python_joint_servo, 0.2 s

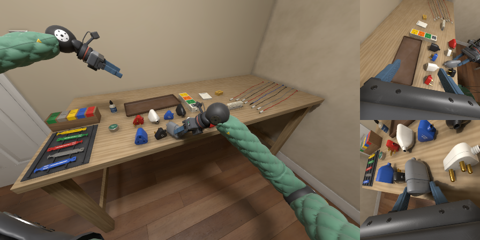R joints 48 21 -48 128 -116 82 39, 575 133 36, 12 72 -69, 72 -54 -43, 50. L joints 2 99 15 114 -55 55 -27, 669 476 271, 51 -56 -65, -75 -66 -2, 97. Torso joints 456. Camera 144 26 431, 78 20 -59, 25 -97 0
right.servo_j([0.838, 0.368, -0.846, 2.236, -2.018, 1.435, 0.685])
right.gripper.move(0.050)
left.servo_j([0.030, 1.735, 0.266, 1.988, -0.962, 0.967, -0.473])
left.gripper.move(0.097)
torso.move(0.456)

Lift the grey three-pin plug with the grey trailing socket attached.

right.servo_j([0.849, 0.366, -0.840, 2.230, -2.005, 1.438, 0.680])
right.gripper.move(0.041)
left.servo_j([0.001, 1.754, 0.279, 1.987, -0.940, 0.959, -0.508])
left.gripper.move(0.084)
